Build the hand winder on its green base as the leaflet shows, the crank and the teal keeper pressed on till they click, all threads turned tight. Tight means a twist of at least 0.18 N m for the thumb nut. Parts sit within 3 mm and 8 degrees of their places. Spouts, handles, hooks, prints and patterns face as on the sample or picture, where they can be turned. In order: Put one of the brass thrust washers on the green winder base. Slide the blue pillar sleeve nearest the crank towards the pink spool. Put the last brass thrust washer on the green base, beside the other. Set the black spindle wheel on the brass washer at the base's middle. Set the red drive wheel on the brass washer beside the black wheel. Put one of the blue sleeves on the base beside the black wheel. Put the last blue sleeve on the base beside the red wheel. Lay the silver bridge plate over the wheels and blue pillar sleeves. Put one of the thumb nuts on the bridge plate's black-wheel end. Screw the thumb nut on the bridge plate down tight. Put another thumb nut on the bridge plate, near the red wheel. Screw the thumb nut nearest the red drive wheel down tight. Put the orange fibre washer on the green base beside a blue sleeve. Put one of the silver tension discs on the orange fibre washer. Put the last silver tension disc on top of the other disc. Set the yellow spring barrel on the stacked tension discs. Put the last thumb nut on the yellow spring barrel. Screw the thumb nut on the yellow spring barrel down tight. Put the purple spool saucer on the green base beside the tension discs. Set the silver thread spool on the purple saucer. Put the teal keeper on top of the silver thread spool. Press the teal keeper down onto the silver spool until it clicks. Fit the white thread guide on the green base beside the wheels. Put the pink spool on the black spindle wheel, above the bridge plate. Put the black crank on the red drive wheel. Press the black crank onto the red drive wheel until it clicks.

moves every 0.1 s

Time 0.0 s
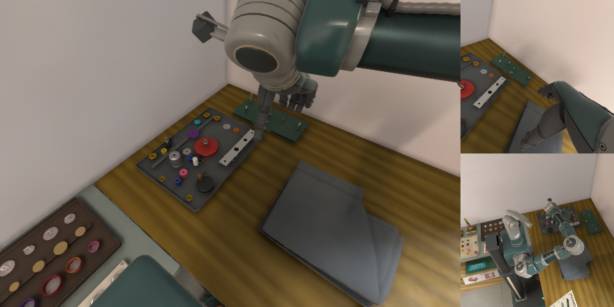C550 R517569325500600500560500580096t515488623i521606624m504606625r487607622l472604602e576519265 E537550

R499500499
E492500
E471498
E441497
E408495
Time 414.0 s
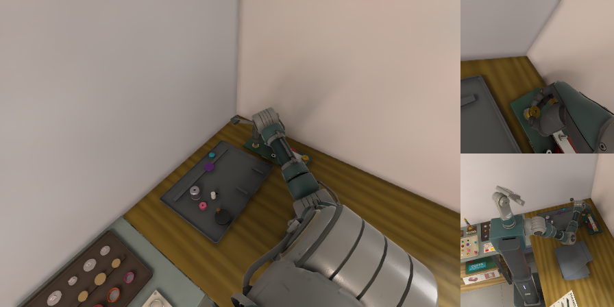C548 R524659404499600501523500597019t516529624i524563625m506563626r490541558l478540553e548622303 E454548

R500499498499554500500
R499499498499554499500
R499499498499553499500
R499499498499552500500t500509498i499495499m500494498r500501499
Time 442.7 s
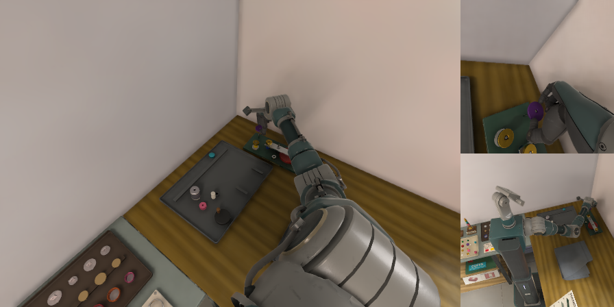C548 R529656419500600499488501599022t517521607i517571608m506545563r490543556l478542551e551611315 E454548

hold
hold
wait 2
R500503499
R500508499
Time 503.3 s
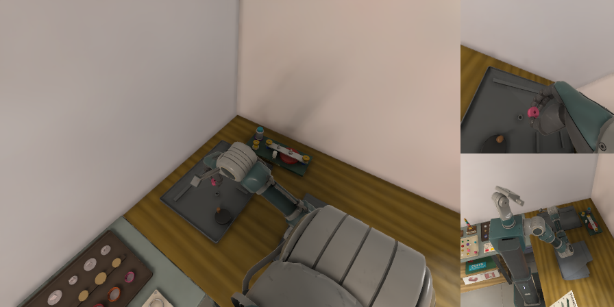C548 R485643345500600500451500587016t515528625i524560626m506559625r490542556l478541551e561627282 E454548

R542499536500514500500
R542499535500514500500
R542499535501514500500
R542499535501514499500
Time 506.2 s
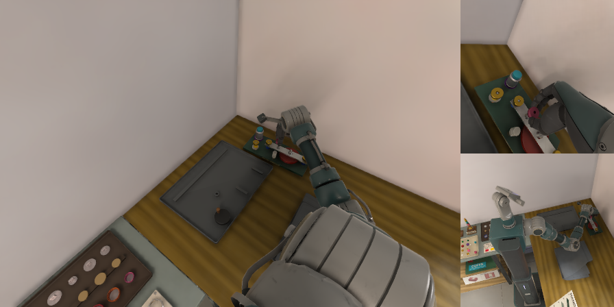C548 R547653397500600500518500598017t515528625i524560625m507559625r489543556l478541551e564620294 E454548

R502507499499500500500
R501505500
R500503500
R500503498
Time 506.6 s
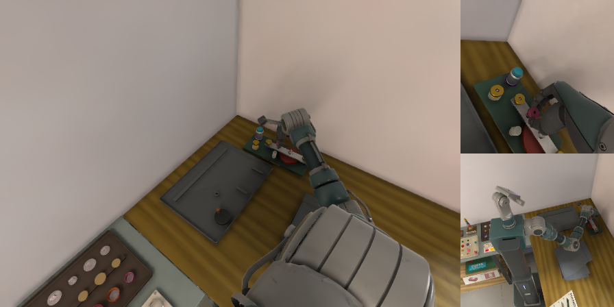C548 R548655397500600499519501598017t515528625i524560625m507559625r489543556l478541551e563620294 E454548

hold
R500501498
hold
hold
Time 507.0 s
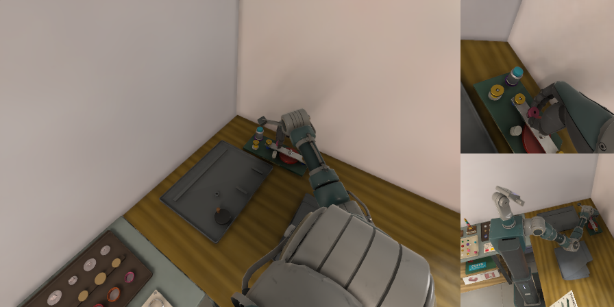C548 R548656398500600499518501598017t515528625i524560625m507559625r489543556l478541551e563620294 E454548

hold
R500505499t501521494i499491497m499489495r500500501
R500508499t502530489i498487495m499485492
R500510498t502531489i498487495
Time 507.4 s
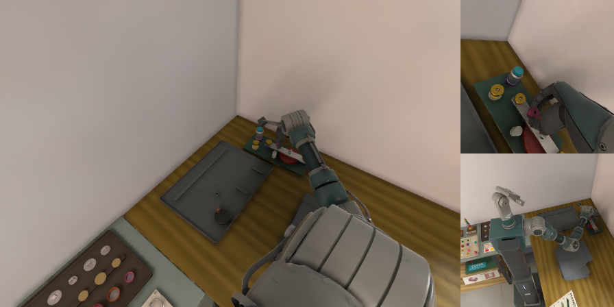C548 R548657398500600499518501598016t514528625i524559625m507558625r490543556l478541551e563620295 E454548

R500511498m498485492
R499512499r500500499
R499511499500500500500
R500508498
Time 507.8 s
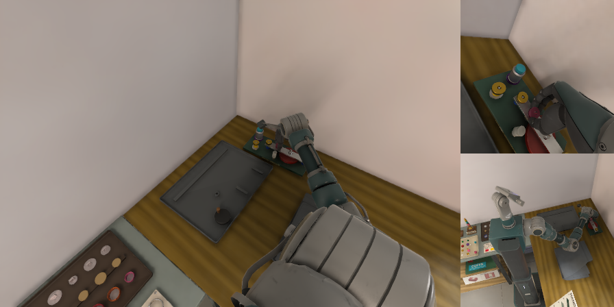C548 R548660398500600499518501598015t513528625i524559625m505558624r490543556l478541551e562621294 E454548

hold
Rt505530489
hold
hold
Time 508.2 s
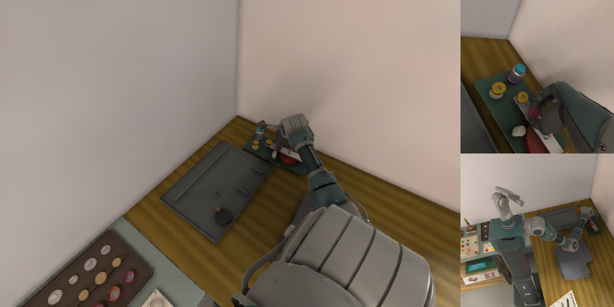C548 R548660398499600500518500598015t513528625i524559625m505558624r490543556l478541551e562621294 E454548

R500509498t506535486i497486495m500483491
R500511499
hold
Rt505536485
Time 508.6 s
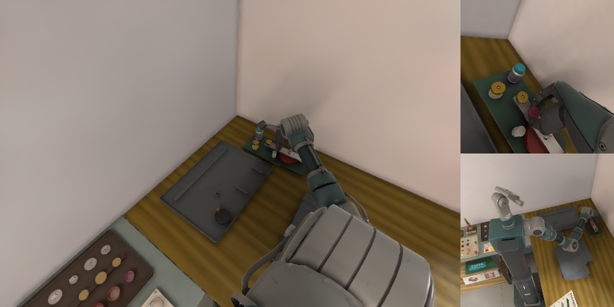C548 R548660399499600500518500598015t514528625i524558625m508557624r490543556l478541551e562621295 E454548

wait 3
R499507498
R499504498
R499502498
R499501498t504528490i497489496m498487494
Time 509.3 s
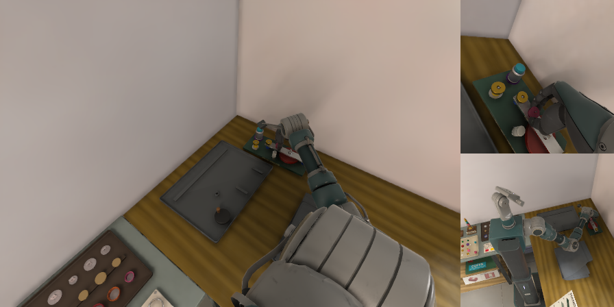C548 R548660398499600499518501598015t514528625i524559625m508558624r490543556l478541551e562621294 E454548

R499500498t501510498i499496499m499495498
Rt500499500i500501500m500500499
Rt500499500m500501500
Rt500499500i500502500m500502500
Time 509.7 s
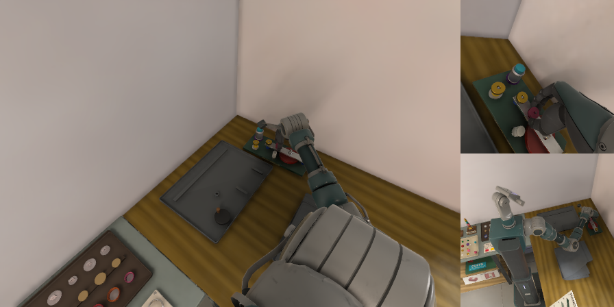C548 R548660398500600499519501598019t514525625i525560625m508559624r490543556l478541551e562621294 E454548

Rt500499500i500502500m500502500
Rt500496499i500506500m500507500r500499501l500499501
Rt501495499i500509500m500511500r500499502l501498503
Rt501498499i499507500m499509501r500498506l501498505
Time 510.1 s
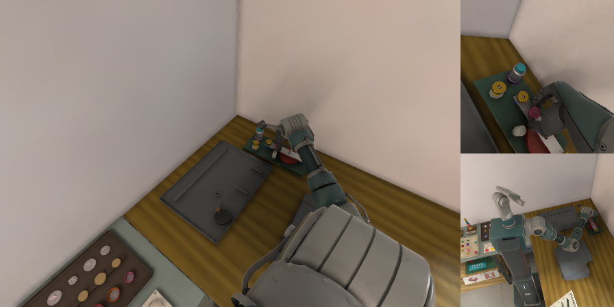C548 R547660397500600499518501598028t514522624i525566625m508566624r490542557l478540552e562621293 E454548

Rt501501500r500499504
Rm499501501r500497504
Rr500498503l500500502
Rm499499500r500499503
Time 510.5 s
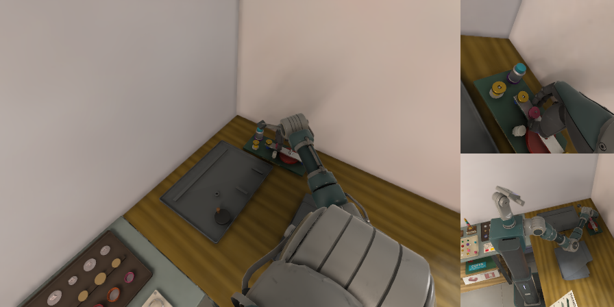C548 R547660397500600499518501598032t514523624i524569625m507570625r490539562l479539556e562621293 E454548

Rl500500502
Rr500500502
R500498499r500500502l501500502
R500492498r500501501e505496503
R500484498t500498500i500503500m500503500r500501501
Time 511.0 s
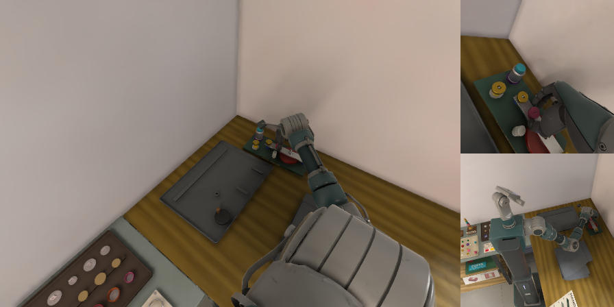C548 R548659397500600499519501598031t514523624i524569625m506570625r490539566l479539559e563621294 E454548

R498473495500497500500t500492500i500509500m500509500
R494465492500494500500t501487500i500514500m500514500
R489467485500488500500t501485500i500515500m500515500
R485476479500483500500
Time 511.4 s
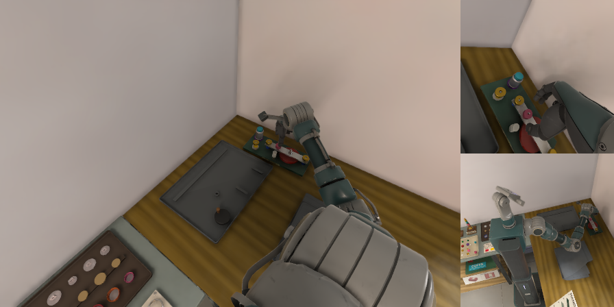C548 R545647395500600499510501600056t515512625i524582625m506583625r490540566l479539559e567618294 E454548

R483487476500481500500
R483494476500481500500t500498500m500501500
R483498477500481500500
R483499477500480500500
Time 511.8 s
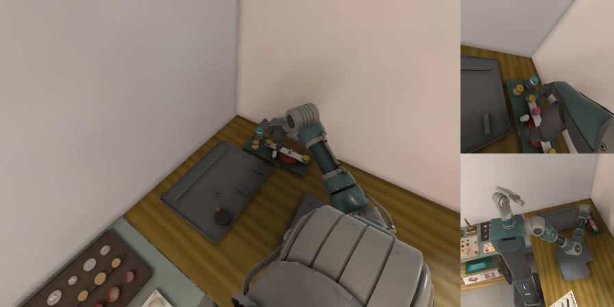C548 R538643385500600499482501598066t515506624i524587625m506587625r490540566l479539559e572617288 E454548

R482500477500480500500
R483500476500481500500
R483500476500481500500
R483499477500480500500
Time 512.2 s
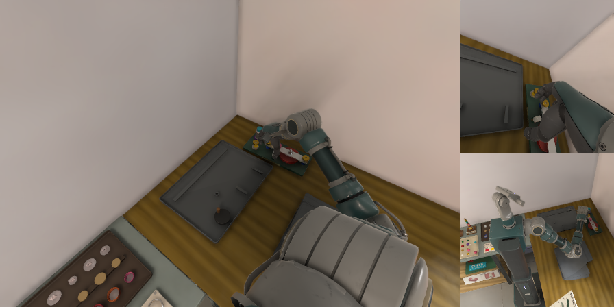C548 R531643376501600500455500589066t515506625i524587625m506587625r490540566l479539559e576616283 E454548

R482500477500480500500
R482500477500481500500
R482500477500481500500
R483500477499481500500
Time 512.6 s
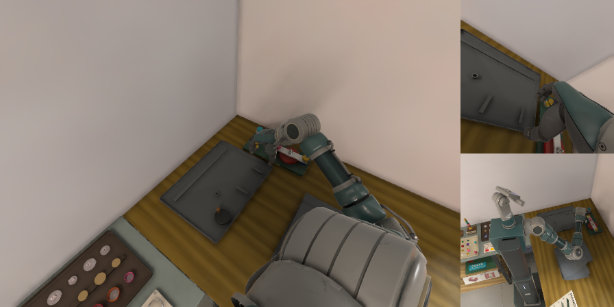C548 R524643367501600500432500573066t515506625i524587625m506587625r490540566l479539559e578615281 E454548

R483500476499480500500
R483500476500480500500
R482499477500481500500
R483499477500481500500
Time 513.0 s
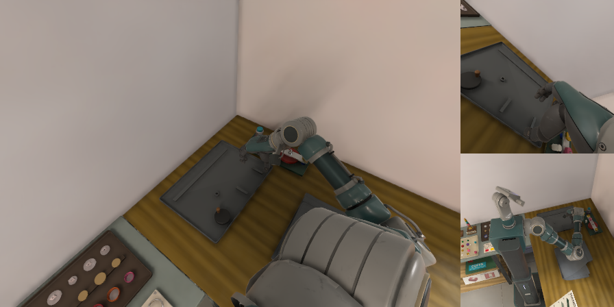C548 R517643357501600500414501551066t515506625i524587625m506587625r490540566l479539559e580613281 E454548

R483500477500481500500
R483501476500480500500
R483500477499480500500
R482500477499481500500
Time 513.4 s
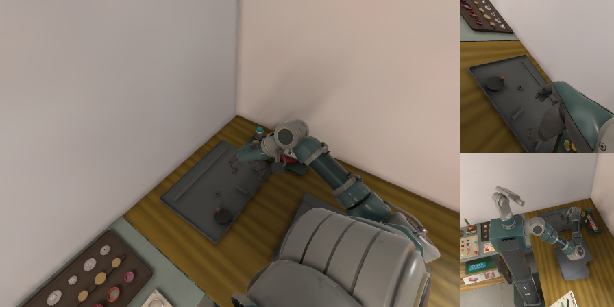C548 R510643348501600500403501524066t515506625i524587625m506587625r490540566l479539559e582611282 E454548

R482499477500481500500
R483500477500481500500
R483501477500481500500
R483502477500481500500
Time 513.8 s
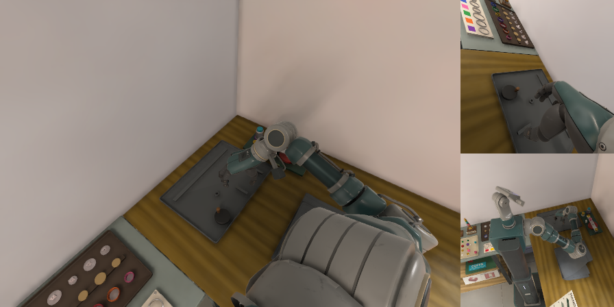C548 R502643338501600500400501497066t515506625i524587625m506587625r490540566l479539559e582609286 E454548

R483502477500480500500
R483503477499481501500
R483505477499481500500
R484507478500482500500
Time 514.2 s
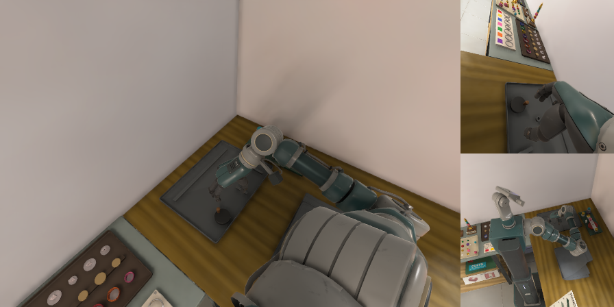C548 R495645329500600500405500469066t515506625i524587625m506587625r490540566l479539559e580608291 E454548

R486509481500484500500
R488510484500487500500
R491512488500491500500
R494515491500494501500
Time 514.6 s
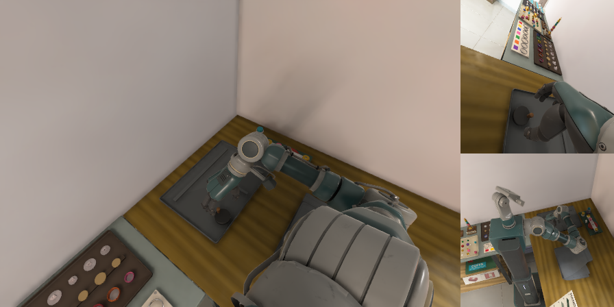C548 R490649323501600500413501451066t515506625i524587625m506587625r490540566l479539559e577609295 E454548

R497521495500496501500
R499525498
R500524499
R500520499
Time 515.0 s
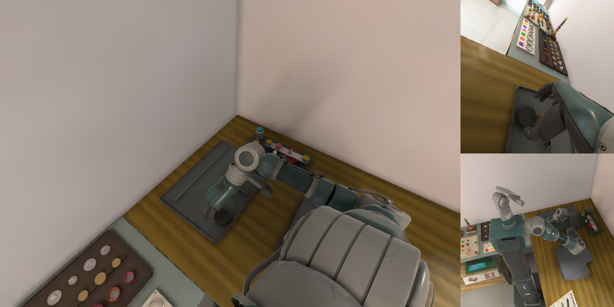C548 R490659322500600500415500448066t515506625i524587625m506587625r490540566l479539559e575611293 E454548

R500511499
hold
R500500499
hold
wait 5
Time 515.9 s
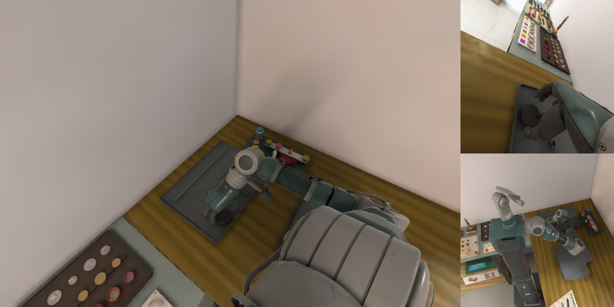C548 R490662322500600500415500448066t515506625i524587625m506587625r490540566l479539559e575612292 E454548

R500505501
R500510502
R500511502
R500509500
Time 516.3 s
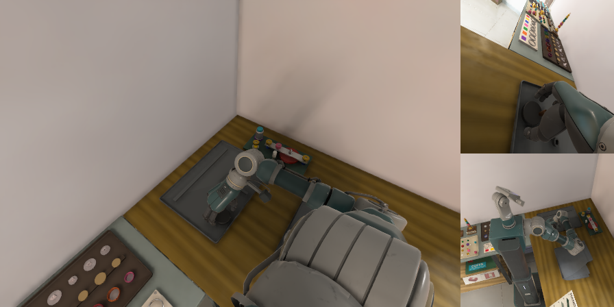C548 R490666323500600500415500448066t515506625i524587625m506587625r490540566l479539559e574613292 E454548

R499508499
R499506499
R500503499
hold
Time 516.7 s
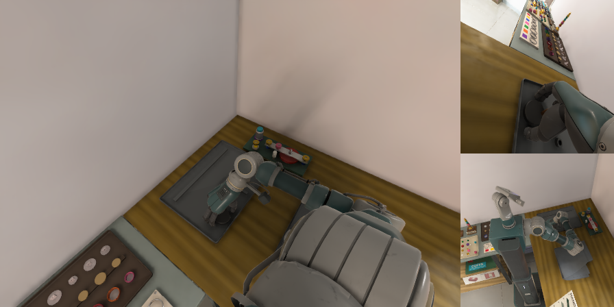C548 R490668322500600500415500448066t515506625i524587625m506587625r490540566l479539559e574614291 E454548

R500500499
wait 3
R500501499
R500502499
hold
R500502499500500499500
hold
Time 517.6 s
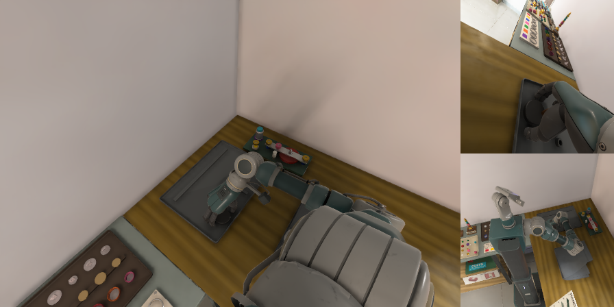C548 R489668323500600500415500448066t515506625i524587625m506587625r490540566l479539559e573614292 E454548

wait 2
R500501499
R500500499t500503500i500497500m500497500
Rt500505500i500495500m500495500
hold
Rt500504500i500495500m500495500
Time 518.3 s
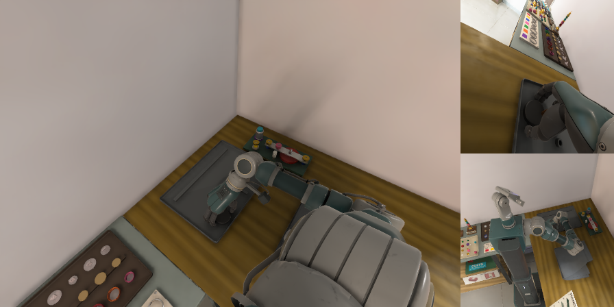C548 R490668323500600500415500448059t515510625i524584625m506583625r490540566l479539559e574614292 E454548

Rt500504500i500495500m500495500
Rt500504500i500495500m500495500
Rt500504500i500495500m500495500
Rt500504500i500495500m500495500
Rt500499500i500495500m500501500
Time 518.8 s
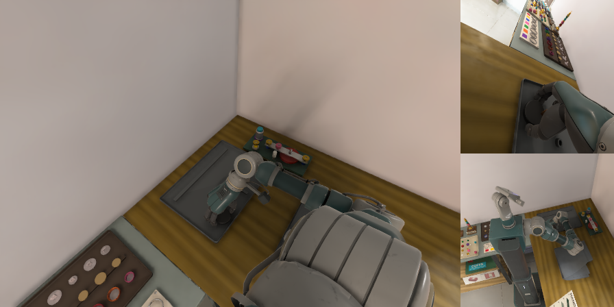C548 R490668323500600500415500448051t515513625i524580625m506578625r490540566l479539559e574614292 E454548

Ri500495500m500501500
Ri500495500
hold
Ri500495500
Ri500494500
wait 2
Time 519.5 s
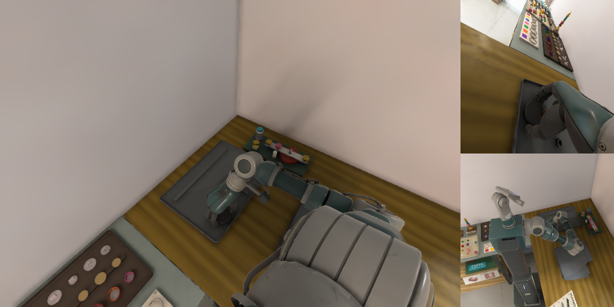C548 R489668323500600500415500448052t515512625i524577626m506579625r490540566l479539559e574614292 E454548

Rt500505500i499497500m500498500
Rt500512499i499494499m500495499r500500498l500500498
Rt501518497i499491498m500492498r500500497
Rt501517497i499490498m500492498l501500497
Rt501517497i499488498m500490498r500500497
Rr500500497l501501498
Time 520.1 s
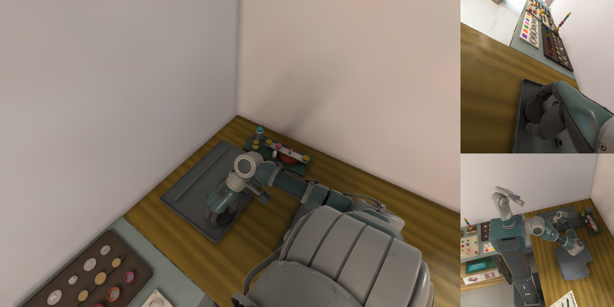C548 R490668323500600500415500448047t515515624i524577625m506577625r490540563l479539556e574614292 E454548

Rl500500498
Rr500500497l500500498
Rl500500498
R500499499
R500494499r500501497l500501498e500500498
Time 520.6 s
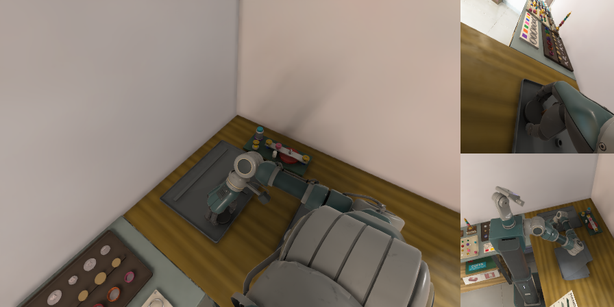C548 R490668323500600500415500448047t515514624i524576625m506577625r490540559l479540553e574614292 E454548

R500486498
R499474498
R500464499500501500500
R504456503500505500500t501518497r500501499l500501499
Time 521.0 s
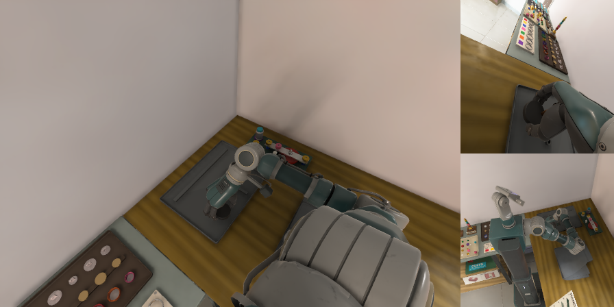C548 R490656323500600500414500449047t515514624i524576625m506576625r490541557l478541552e575612293 E454548

R508456506500510500500
R512466510500514500500
R514479512500517500500r499502499
R515490514500519500500
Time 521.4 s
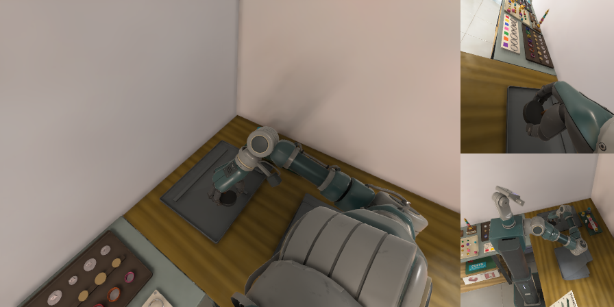C548 R494644327500600500406500465047t515514624i524576625m506576625r490542556l478541551e580607292 E454548

R515495514500519500500
R516498514500519500500
R516500514500519500500
R515500515500519500500
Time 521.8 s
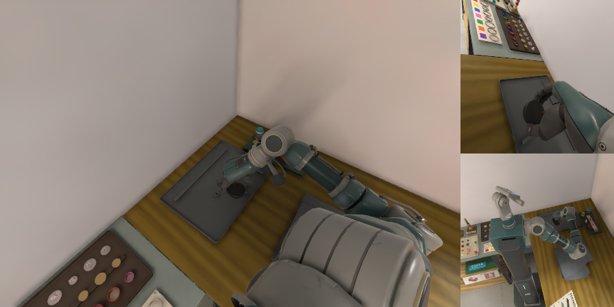C548 R502643334500600499400500496047t515514624i524576625m506576625r490543556l478542551e583609284 E454548

R515499515501519500500
R515499515501519500500
R515499514500519500500
R515500514500519500500
